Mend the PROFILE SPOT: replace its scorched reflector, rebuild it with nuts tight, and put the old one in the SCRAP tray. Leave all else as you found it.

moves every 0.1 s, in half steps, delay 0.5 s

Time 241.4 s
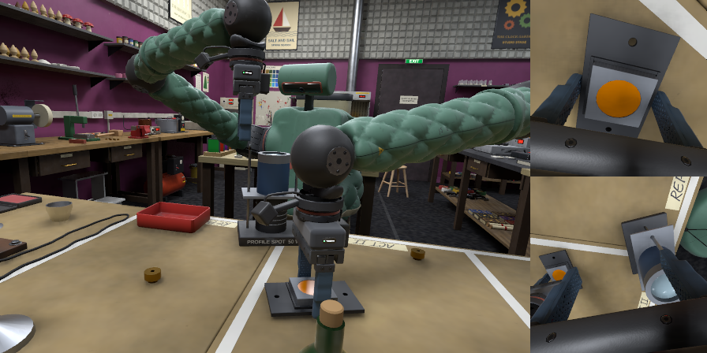C510 R494510415499600500489500599090e410469509 L520569364500600500487500599079e632490420

R507530512
R502516506
R500504504
hold
hold
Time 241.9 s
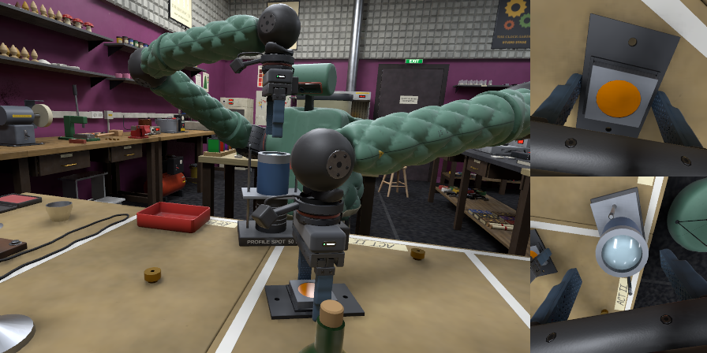C510 R506514428500600500488500599090e410468510 L520569364500600500487500599079e632491420

R498512502 L500498504500500500517
R498526500
R498534500
R498530502
R498522504
R498516504
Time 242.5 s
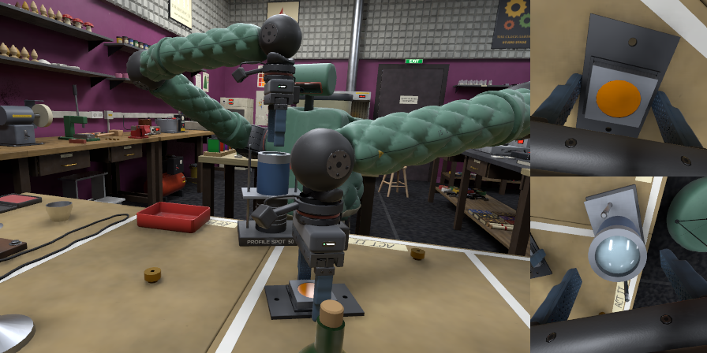C510 R506516428500600500488500599090e410469509 L520569364500600500487500599085e632491420

R500508504
Re505506492
hold
R500496502500500500475
hold
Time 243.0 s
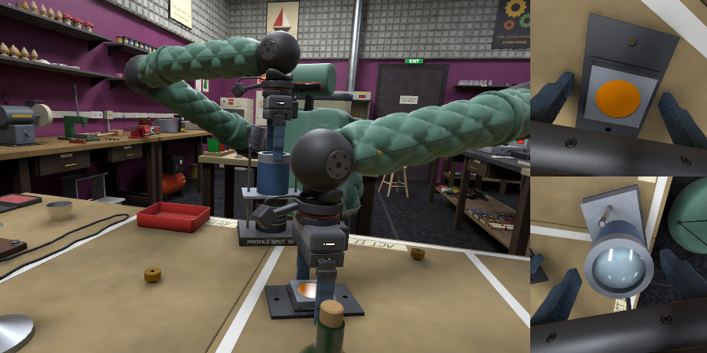C510 R506524428500600500488500599090e408473508 L520569364500600500487500599096e632491420

hold
hold
hold
hold
R500496504500500500491
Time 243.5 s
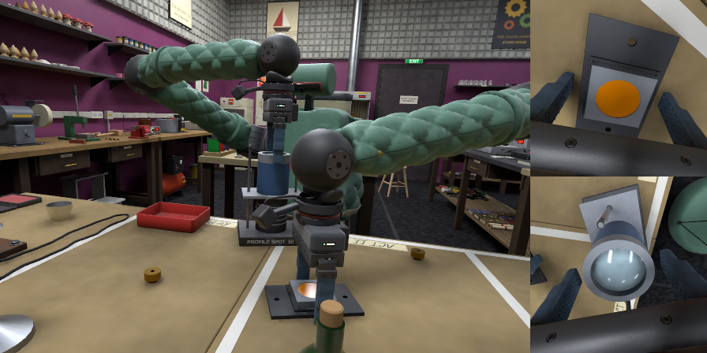C510 R506525428500600500488500599071e408473508 L520569364500600500487500599096e632491420

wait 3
R498476502 L498476502
R498454502 L498452504
R498426504 L497422508e490480503
R494412504 L499404516e492470507
R476422498 L494396532e491466509
R452450491 L489404549e493470510
R425482481 L484414563e493468512
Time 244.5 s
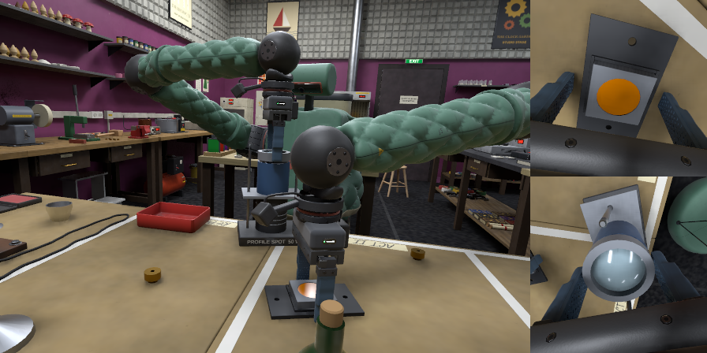C510 R506519427500600501488499599071e409471509 L520563364500600500487500599096e632489420

R405510476 L481422573e493468512
R399534474 L481428581e495468512
R401544476 L480432587e493470512
R407554476 L480438593e491472511
R413556478 L480444595e489474509
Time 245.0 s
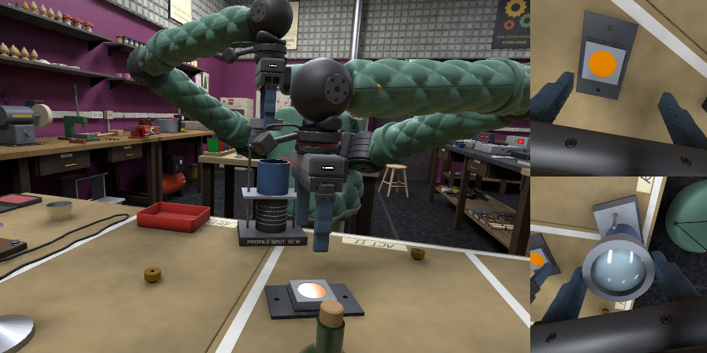C510 R497506425500600500488500599071e407467513 L518541373500600500487500599096e634479425

R413562478 L480450597e487474509
R413568478 L478454601e483474509
R417572481 L478466601e482476507
R421572481 L478474601e480478505
R425578481 L480488593e478484503
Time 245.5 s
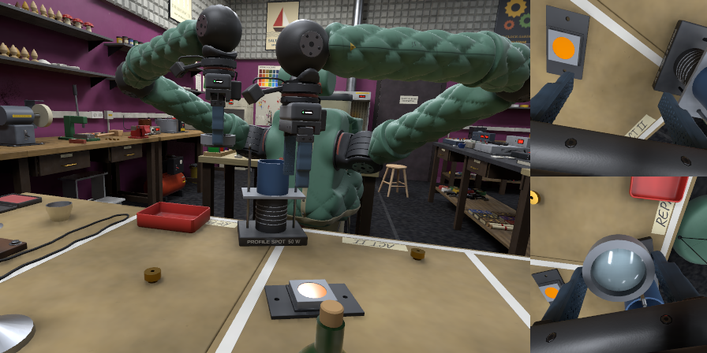C510 R472518418500600501488499599071e396477518 L513525395500600500487500599096e635470430

R431580484 L483502575e478492499
R435584484 L489516549
R441586484 L494520528
R453584489e491550491 L497516512
R470570494e494538494
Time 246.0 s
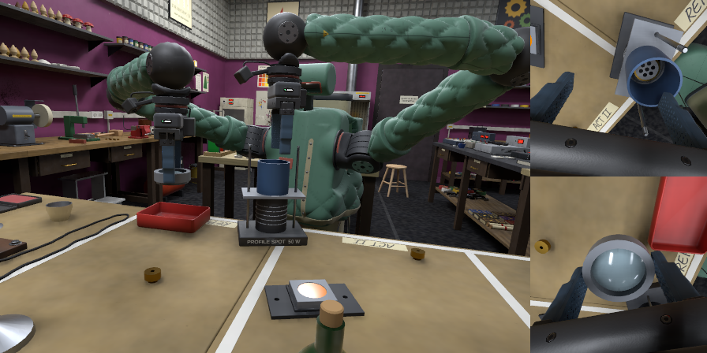C510 R450538412500600501488499599071e387489521 L507517421500600500487500599096e633462434

R484552497
R492536501
R498524502
R500516502
R500508502
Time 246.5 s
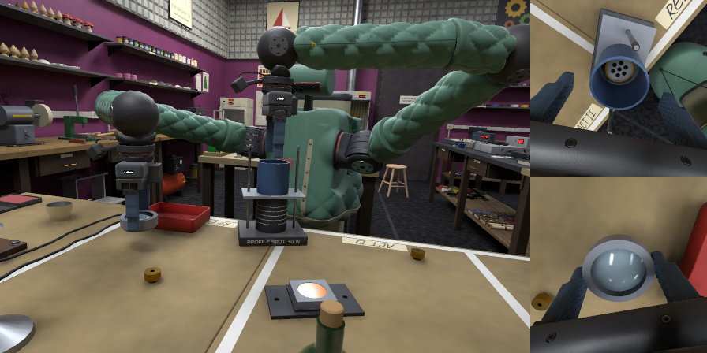C510 R436562407500600501488499599071e382500522 L506521427500600500487500599096e632462433

hold
hold
hold
R500498502500500500519 L502516504
L502540504498502500500
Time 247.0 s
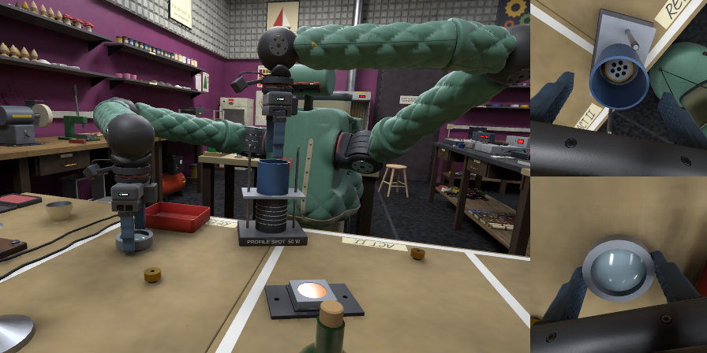C510 R435568407500600500488500599071e382504522 L506521427500600500487500599096e632462433

L502564504e487526481
L500574504e485528479
L500568502e485530479
L500554502e487528481
L500536502e487520485
L500526504e487516487
L500510504
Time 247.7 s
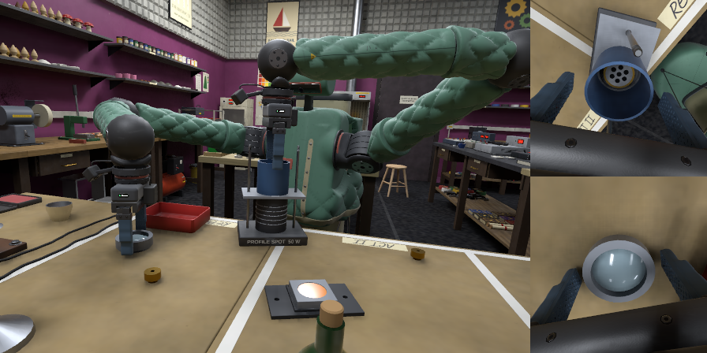C510 R435568407500600500488500599090e382504522 L506531427500600499488501599096e632466431

L500502504
hold
L500496504500500500477
hold
L500496502
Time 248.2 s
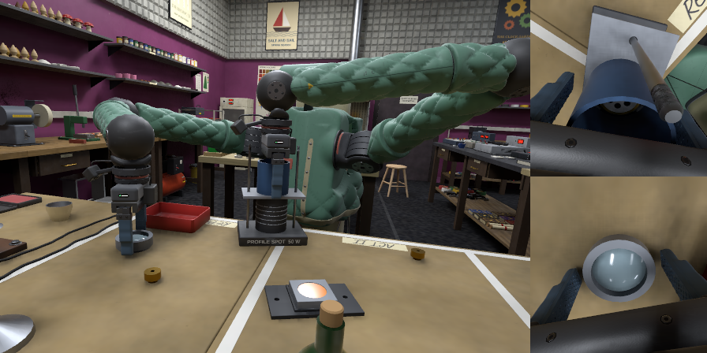C510 R435568407500600500488500599090e382504522 L506544427500600500488500599096e631469428

hold
hold
L500496502500500500491
hold
hold
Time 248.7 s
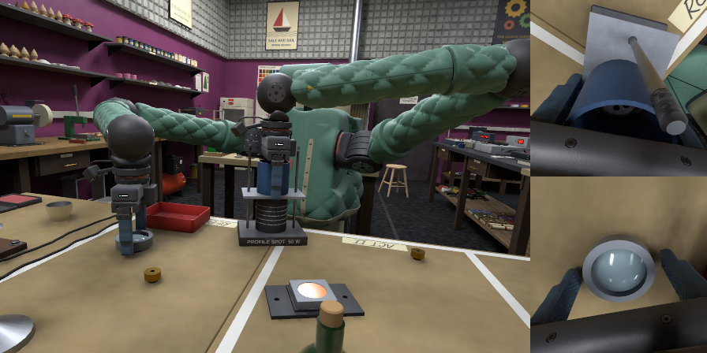C510 R435568407500600500488500599090e382504522 L506544428500600500488500599079e631469428

L498478504
L498454504
L500424504e493478510
R500494504 L500400502e495470516
R502476504498502500500 L500386502e493466518
R508456505 L500386504e489468515
R522432507500506500500 L502388500e489470515
R539420515500512500497 L508400497e493476514
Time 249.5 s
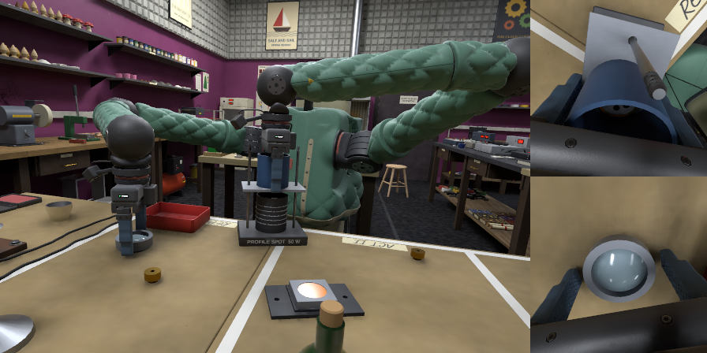C510 R435568407500600500488499599090e382504522 L506536428500600500488500599079e632467430

R557418518500518500500 L525426486e507490508
R569424522500522500500 L542454475e522506503
R577436523500524500500 L561496460e540530497
R583440525500526500500 L571528448e553546493
R585450525500528500500 L573554449e553554489
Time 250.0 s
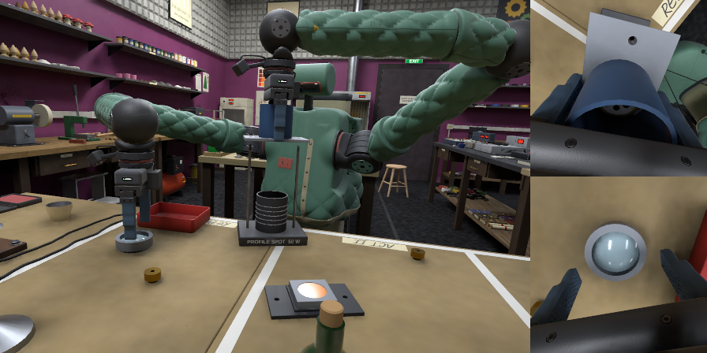C510 R440556409500600500493500600090e383498522 L507508427500600500488500599079e633458436

R587454526500528500500 L567564454e549556489
R586460528500528498500 L561572462e545554491
R590460532500530498500 L557580462e543556491
R590468530500530498500 L550582467e537556490
R592472530500528500500 L548586469e531554492
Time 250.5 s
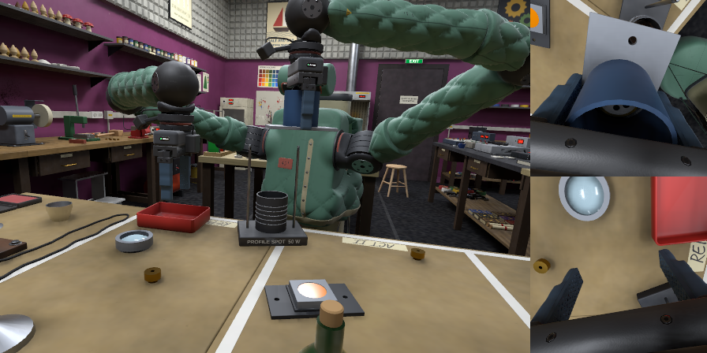C510 R462539415499600500518501598087e389486520 L524511415500600500488500599079e647465437

R594480530500530500500 L544594473e529556492
R592486528500530500500 L538594476e523552491
R586500528500528498500 L529596480e515548489
R573512525500524498500 L523594485e509544489
R549528517500516500500 L517588491e505540488
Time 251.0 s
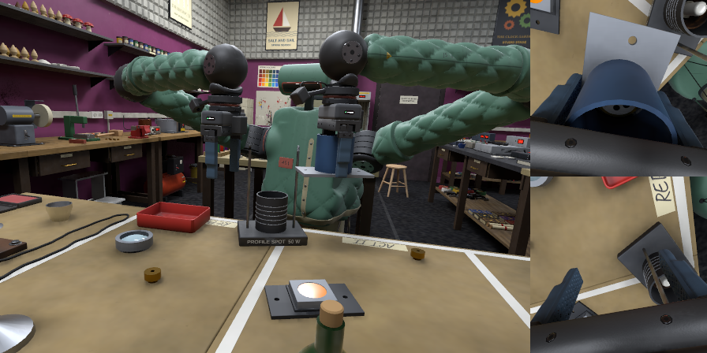C510 R484531422500600500542500591087e399476515 L537532406500600500488500599079e660479437

R523540510500508500500 L510572495e499532488
R508540506 L504552498e495526488
R500532504 L502538502e493518490
R498514502 L500522502e493510492
R500502504 L500514502
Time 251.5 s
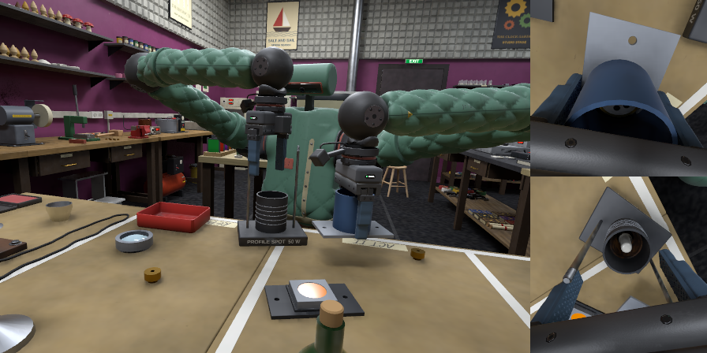C510 R505533427499600500561500579087e408471509 L545558400500600500488500599079e666491436

L500506504
hold
L500496502
hold
hold
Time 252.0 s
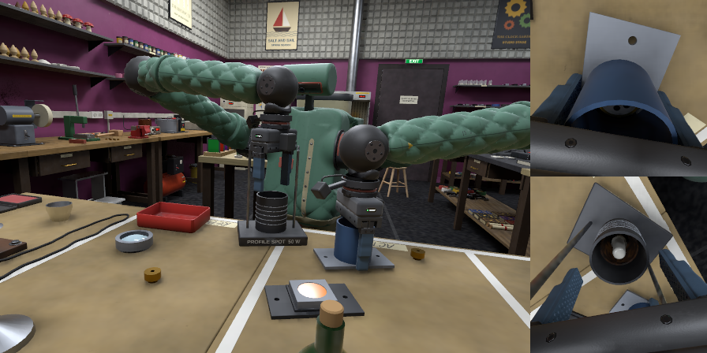C510 R506540428500600500562500578087e408474507 L546569399500600500488500599079e666494434

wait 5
R498512502 L500496502500500500517
R498528502
R498538502
R500536502
R500528504
R500518504
R500508502
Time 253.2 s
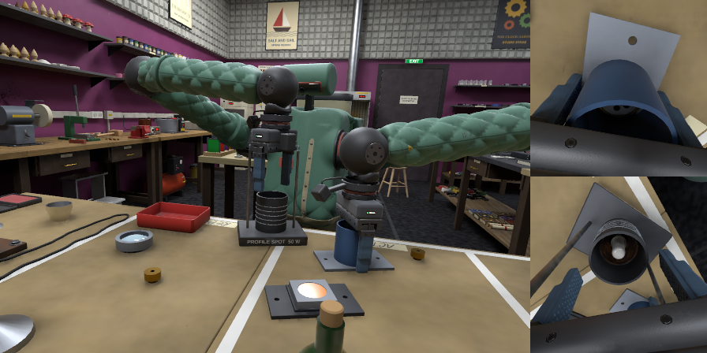C510 R506542428500600500562500578087e408475507 L546569399500600500488500599095e666495434

R500502502498500498500
hold
R498496502500500500478
hold
hold
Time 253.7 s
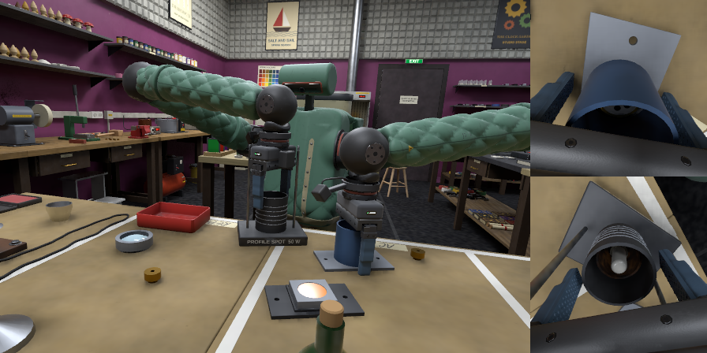C510 R506550428500600500562500578087e407479505 L546569399500600500488500599096e666495434

hold
hold
hold
R500476504500500500490
R500450504
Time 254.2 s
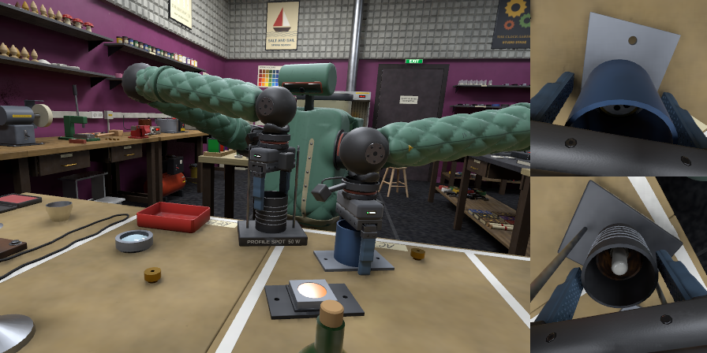C510 R506550428500600500562500579071e407479505 L546569399500600500488500599096e666495434

R500420504e510472507 L500496504
R500398504e513462511 L500492504
R500382502e517458511 L500476504
R498384504e517462509 L498454504
R500380504e519462509 L498424502
R498380504e522462507 L498402502
R498384502e526464506 L498390504
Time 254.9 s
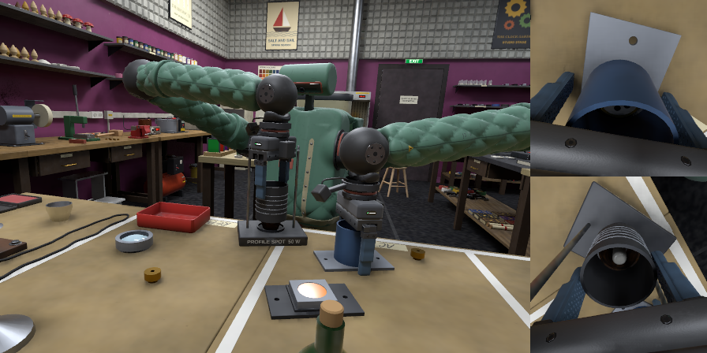C510 R506539428500600500562500578072e408472508 L546569399500600500488500599096e666495434

R496390500e526468504 L494388506500498500460
R485410491e520480499 L485392513500492500460
R465434478e512492495 L473394520500484500460
R442474460e499514490 L460402530500478498460
R425508449e491530483 L450410537500474498462
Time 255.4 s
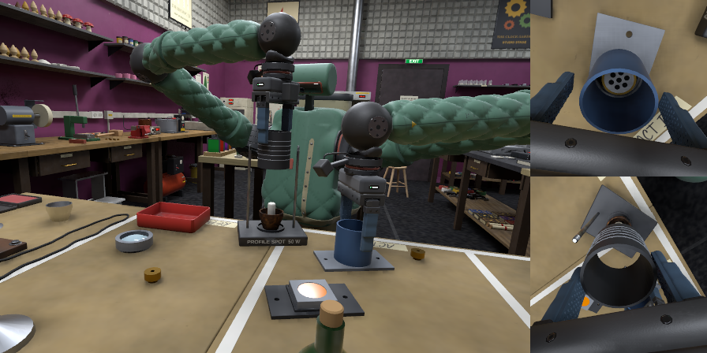C510 R505505428500600500562500578072e412460513 L546549400500600500488500599096e667488437

R419538445e483544479 L441420542500470500500
R423556447e481550477 L437428546500466500500
R429568449e481554477 L433440552500460500500
R435576456e483556477 L428456556500458500500
R439584458e483558477 L422482559500456500500
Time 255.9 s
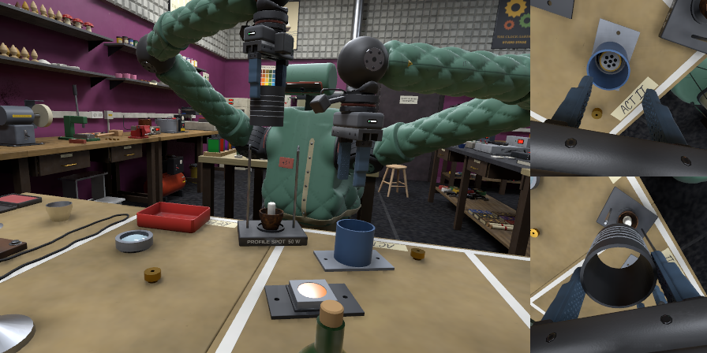C510 R497492421500600500562500579072e413458514 L540525404500600500476500597056e659475438

R444588460e486560475 L422510557500458502500
R450592465e486562475 L433544550500462502500
R456596469e487562477 L447572539500470500500
R464600474e489562477 L464590528500478500500
R469600480e489564477 L475596520500486500500
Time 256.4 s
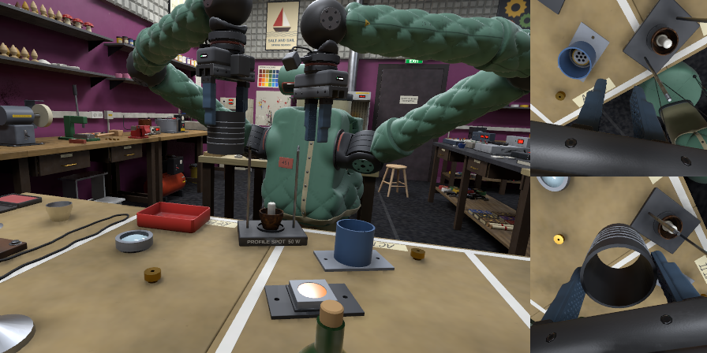C510 R478510407500600500562500579072e407470511 L522511416500600500445500583028e644460439

R477592486e491558481 L485590515500492502500
R484580493e493552484 L491578509500496502500
R494556498e497542486 L498556506
R498542502e501532486 L500536504
R500528504 L500518504500500500500
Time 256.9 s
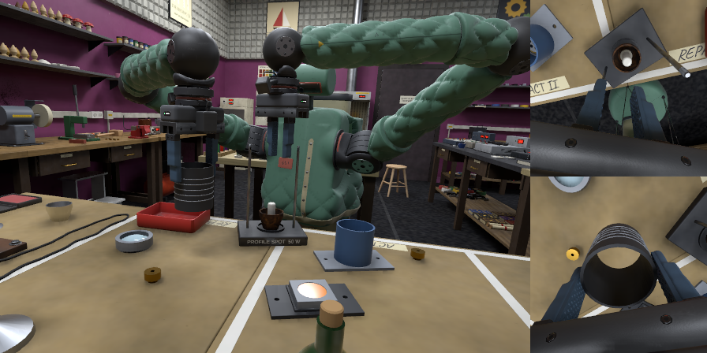C510 R466536398500600500562500579072e402484507 L508527426500600500423501564028e632458435

R500518504
R500506502
hold
hold
hold
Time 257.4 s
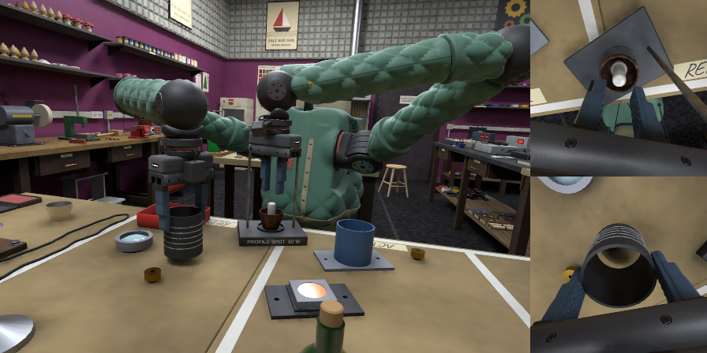C510 R463555396500600500562500578072e400491506 L506544427500600500422500562028e630463432

hold
R500498502500500498516
hold
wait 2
R500492504
R500472504
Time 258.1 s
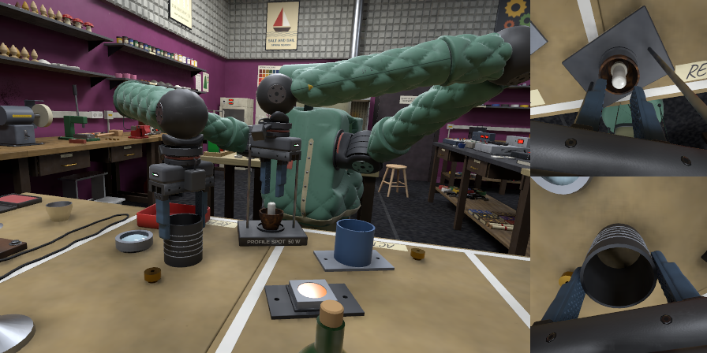C510 R464556396500600500562500578073e400492506 L506544427500600500422500562028e630463432

R498452504
R500438504498500500500
R502438506498498498492
R511450515491490489500
R521460523483480479500
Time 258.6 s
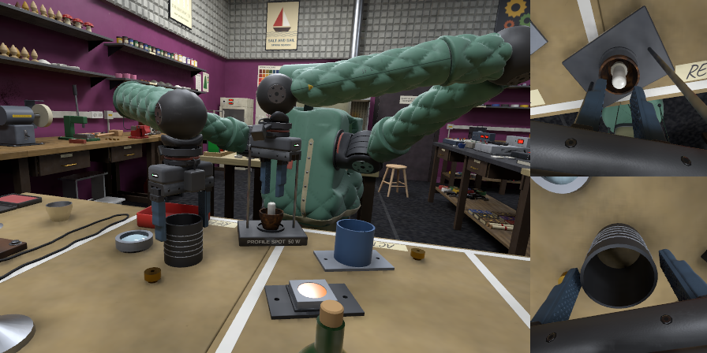C510 R464555396501600500562499578088e400491506 L506544427500600500422500562028e630463432

R526474534480472469500
R532478538480468463500
R533484542480468461500e448566533
R537486542483468459500e450572535 L500498502
R537488544485468457500
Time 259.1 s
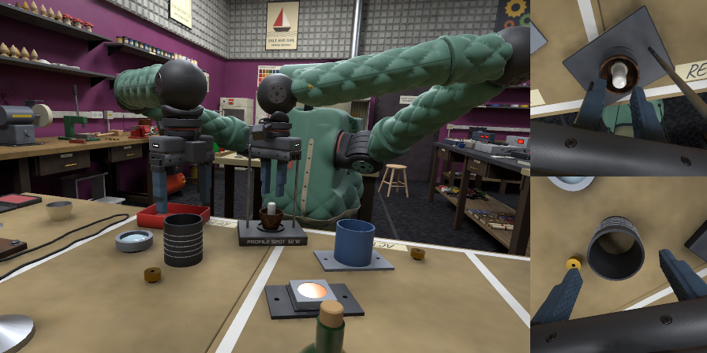C510 R465542397506600496558500582080e396489511 L506544427500600500422500562028e630463432

R537490546487466457500
R535492546489466455500
R535494548493466453500
R533496550497466456500
R533500548499468456500
